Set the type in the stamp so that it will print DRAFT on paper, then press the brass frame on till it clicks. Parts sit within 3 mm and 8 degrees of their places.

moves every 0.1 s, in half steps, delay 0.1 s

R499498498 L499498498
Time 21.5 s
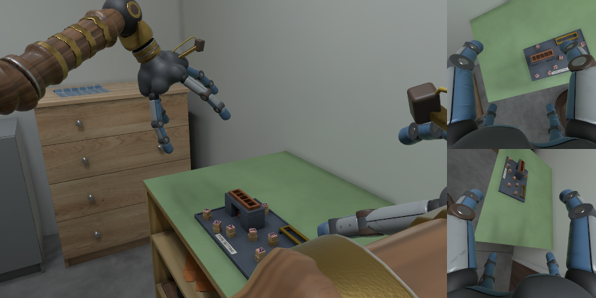C520 R554553331495564577600503504195t500390679i609500679m500609679r391500679e457522251 L478555467546585527575480437195t500610679i610500679m500390679r390500679e401524358

Li503500499r497500499
Li513500495r487500495
Li523500489r477500489
Li529500483r471500483
Li523500484r477500484
Li513500490r487500490
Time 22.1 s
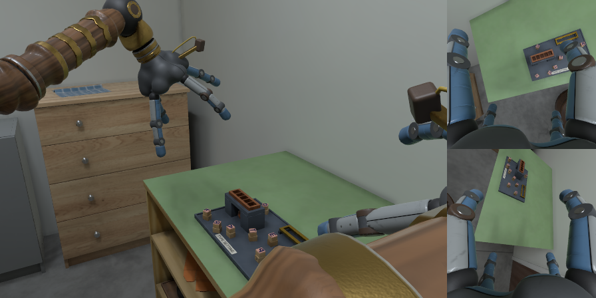C520 R555553331495564577600503504195t500390679i609500679m500609679r391500679e458522251 L478555467546585527575480437195t500610679i637500665m500390679r363500665e401524358

Li506500495r494500495
Li504500496r496500496
Li502500498m500501500r498500498
L497502497t500494500m500506500
L499506496500500503500t500488500m500512500
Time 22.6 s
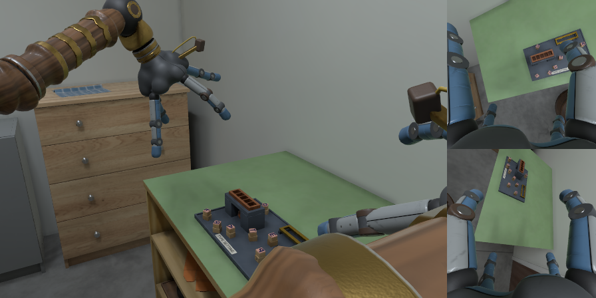C520 R555553331495564577600503504195t500390679i609500679m500609679r391500679e458522251 L478555467546585527575480437195t500609679i643500660m500391679r357500660e401524358

L503514495498502507500t500488500m500512500
L506524495495502509500t500491500m500511500
L506528495495502509500t500494500m500511500
L503528495496502511500t500495500m500511500
L505528493496502511500t500495500m500511500
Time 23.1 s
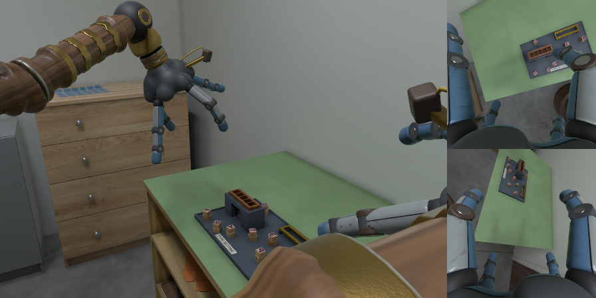C520 R555553331495564577600503504195t500390679i609500679m500609679r391500679e458522251 L480562466540589523575483437164t500593679i643500660m500410679r357500660e403524360

L506530492494504512500t500493500m500511500
L506528492494504512500t500492500m500511500
L505528493496502511500t500492500m500512500
L505530493495502509500t500492500m500512500
L506530495495502509500t500492500m500512500
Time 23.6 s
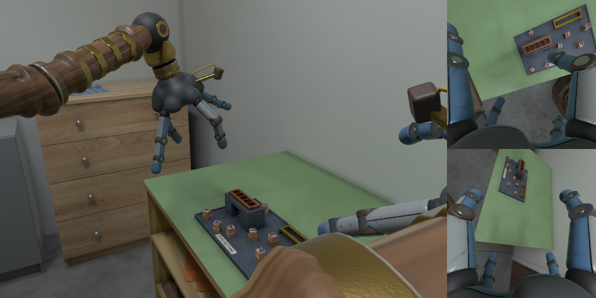C520 R555553331495564577600503504195t500390679i609500679m500609679r391500679e458522251 L481571464530594518575488435136t500582679i643500660m500427679r357500660e405524364

L506528495494502512500t500492500m500512500
L505528493494504512500t500492500m500512500
L506528492495504509500t500492500m500512500
L506528492495502509500t500489500m500512500
L505530493494502512500t500488500m500513500
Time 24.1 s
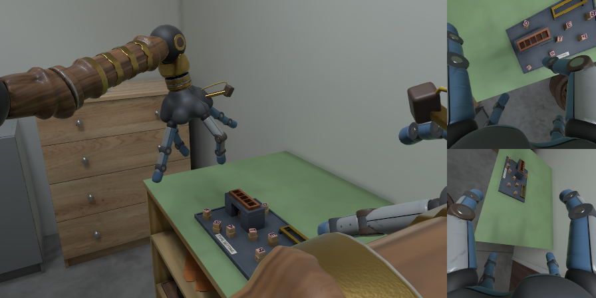C520 R555553331495564577600503504195t500390679i609500679m500609679r391500679e458522251 L483580462521597512574492434105t500569679i643500660m500445679r357500660e409524368

L506530495494504512500t500488500m500513500
L506528495495504509500t500487500m500513500
L506530492495502509500t500487500m500513500
L506528492495502509500t500487500i503500497m500513500
L505528493495502509500t500487499m500513499r497500497
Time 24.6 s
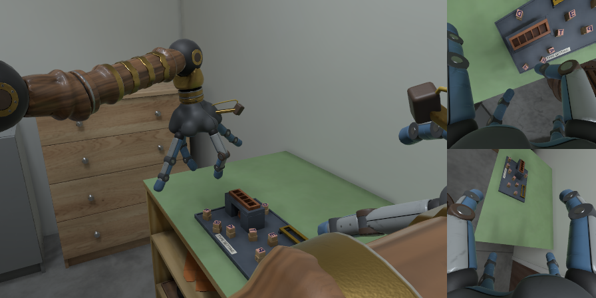C520 R555553331495564577600503504195t500390679i609500679m500609679r391500679e457522251 L485589461510599506573497432065t500549679i643500660m500464679r357500660e414523374

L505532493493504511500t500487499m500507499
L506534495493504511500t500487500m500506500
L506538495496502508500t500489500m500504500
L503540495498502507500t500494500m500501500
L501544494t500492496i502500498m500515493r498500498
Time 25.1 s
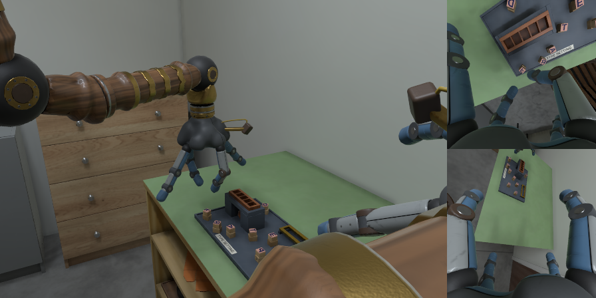C520 R555553331495564577600503504195t500390679i609500679m500609679r391500679e457522251 L486599460501600500571500430034t500529679i642500661m500475679r358500661e419522379

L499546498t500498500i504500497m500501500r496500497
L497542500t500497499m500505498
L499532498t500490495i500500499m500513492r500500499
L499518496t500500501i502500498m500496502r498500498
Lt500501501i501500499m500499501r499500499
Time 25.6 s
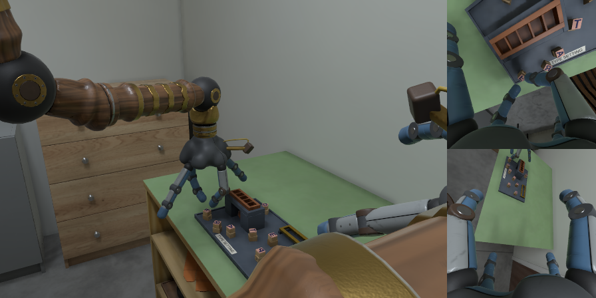C520 R554553331495564577600503504195t500390679i609500679m500609679r391500679e457522251 L487611460500600500571500430012t500520675i643500660m500488673r357500660e420521381

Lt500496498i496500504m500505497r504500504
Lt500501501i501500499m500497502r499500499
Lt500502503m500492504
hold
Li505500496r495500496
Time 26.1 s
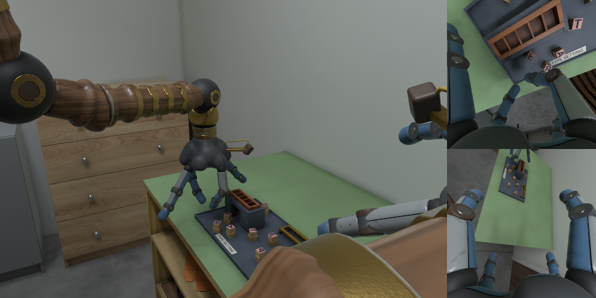C520 R554553331495564577600503504195t500390679i609500679m500609679r391500679e457522251 L487611459500600500571500430023t500523678i642500661m500480678r358500661e420521381

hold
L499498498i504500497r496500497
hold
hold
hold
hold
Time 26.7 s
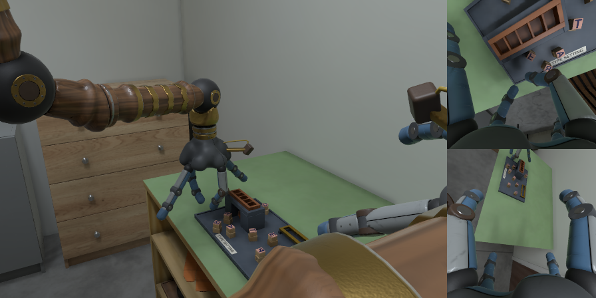C520 R555553331495564577600503504195t500390679i609500679m500609679r391500679e457522251 L487611459500600500571500430027t500524679i646500658m500477679r354500658e420521381

L497496497
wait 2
L500498497
L511498494500504500500
L525498490500512500500
L544498482500520500500
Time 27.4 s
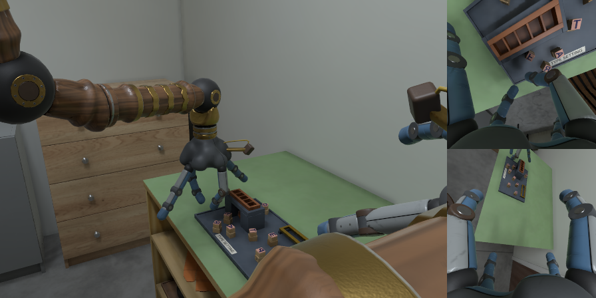C520 R554553331495564577600503504195t500390679i609500679m500609679r391500679e457522251 L487611459500600500570500429027t500524679i645500658m500477679r355500658e421521381

L558498476500524500500
L550498480500522500500
L533498486500514500500
L514500491499506498500
L503498497500502497500
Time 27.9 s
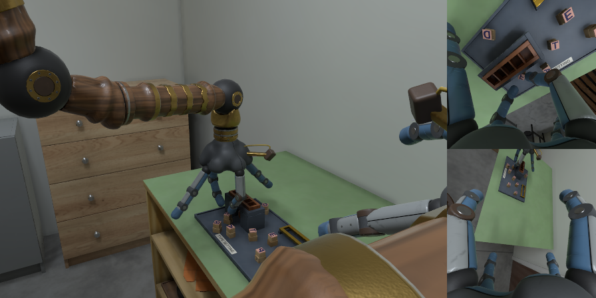C520 R555553331495564577600503504195t500390679i609500679m500609679r391500679e457522251 L500611454499600500556500417027t500524679i645500658m500477679r355500658e426520384

hold
hold
hold
hold
hold
L499502498
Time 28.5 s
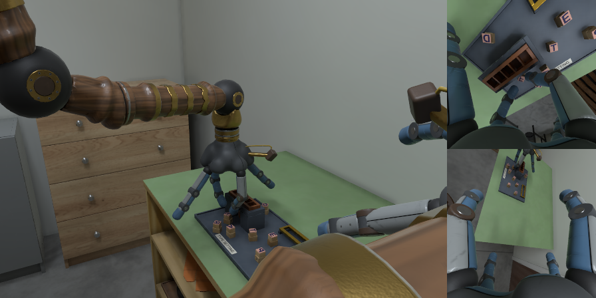C520 R555553331495564577600503504195t500390679i609500679m500609679r391500679e457522251 L500611454500600500555500417027t500524679i645500658m500477679r355500658e426520384

L499510498
L499518498
L497522497
L499518498
L499512498t500496500m500503500
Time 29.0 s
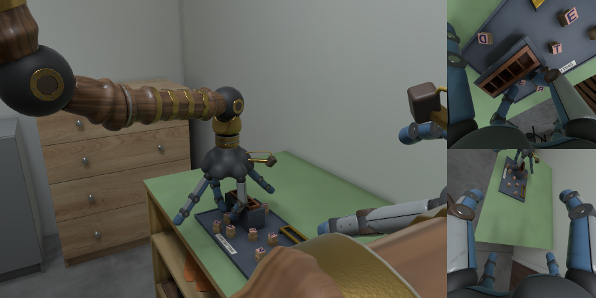C520 R555553331495564577600503504195t500390679i609500679m500609679r391500679e457522251 L500616454500600500555500417027t500524679i645500658m500477679r355500658e427520385

L499504498t500494500m500505500
L497502497t500494500m500505500
Lt500494500m500506500
Lt500494499m500506499
Lt500493499m500506499
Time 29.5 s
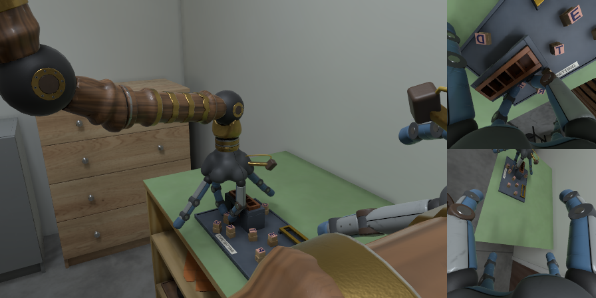C520 R554553331495564577600503504195t500390679i609500679m500609679r391500679e457522251 L500618454500600500555500417015t500516680i645500658m500482680r355500658e427519385

Lt500495497i500500499m500507496r500500499
Lt500488492i497500503m500518489r503500503
Lt500481487i493500505m500528481r506500505
Lt500480487i492500506m499529480r508500506
Li492500506r508500506
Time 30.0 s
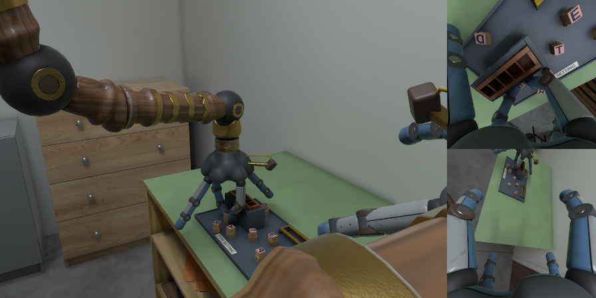C520 R555553331495564577600503504195t500390679i609500679m500609679r391500679e457522251 L500618454500600500555500417010t500513678i639500663m501484679r360500663e427520385

L499494498i492500506r508500506
L499476498i492500505r508500505
L499458498500502500500i492500505m497528481r508500505
L500440500500512500500i492500505r507500504
L503428503500524500500i492500505r507500504
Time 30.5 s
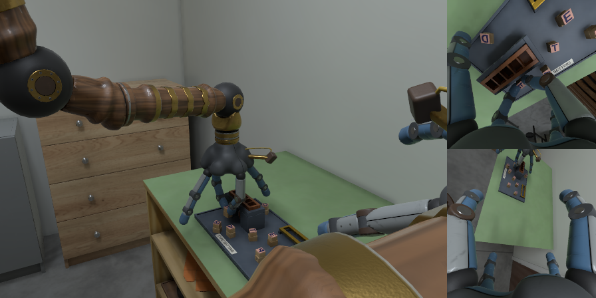C520 R555553331495564577600503504195t500390679i609500679m500609679r391500679e457522251 L500611454500600500554500416010t500513678i627500671m501484678r373500671e426520384

L507432505500542500500
L509444508498558501500i497500501r505500503
L510466510500564503500
L510488510501566502500
L510498510500566500500i497500501r501500500
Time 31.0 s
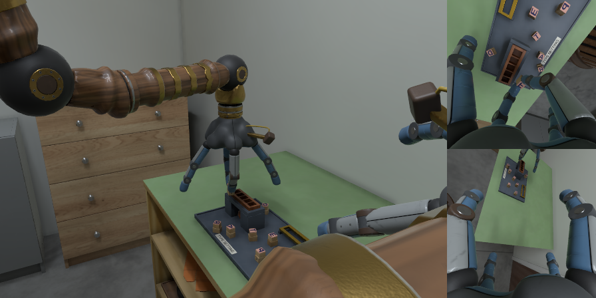C520 R555553331495564577600503504195t500390679i609500679m500609679r391500679e457522251 L503598457500600500508500400010t500513678i620500675m501484678r380500676e426520385

L509498511500564500500
L508496509500564500500i496500502
L509496508500566500500r502500501e506492523
L509500508500566500500
L508502509500564500500
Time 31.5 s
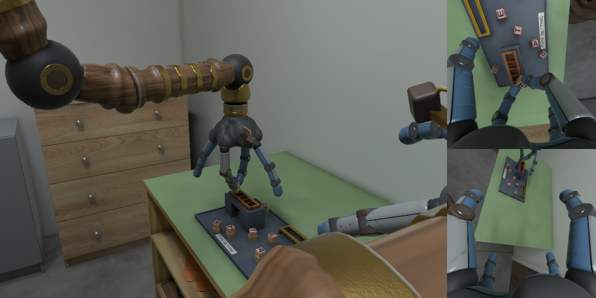C520 R555553331495564577600503504195t500390679i609500679m500609679r391500679e457522251 L506598460500600500446500416010t500513678i616500677m501484678r381500676e428518389

L510504510500564500500
L509508508500562500500
L507506505500548500500
L504504502500530500500
L500500500502516499500
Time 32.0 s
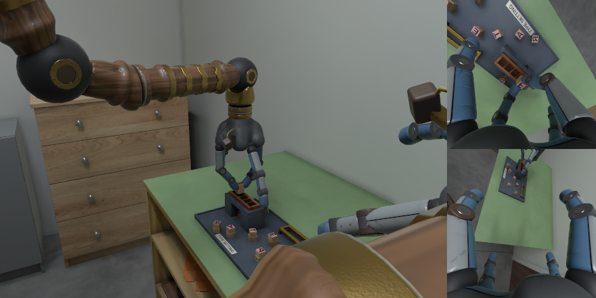C520 R555553331495564577600503504195t500390679i609500679m500609679r391500679e457522251 L509600463499600500410499456010t500513678i616500677m501484678r383500677e430516394

hold
hold
Lt501481488m496529481r501500500
hold
hold
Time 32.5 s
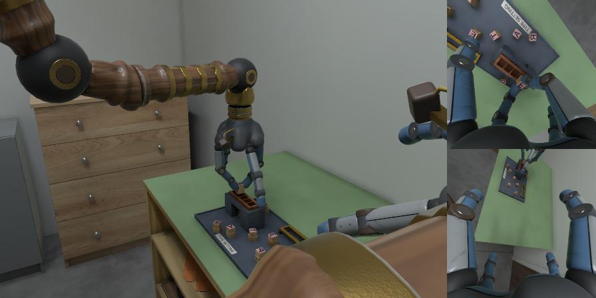C520 R554553331495564577600503504195t500390679i609500679m500609679r391500679e457522251 L508600463500600501409500460010t500513678i616500677m500484678r384500677e430516394

hold
L500500497
L500502497
L499504498500502500500
L499504498
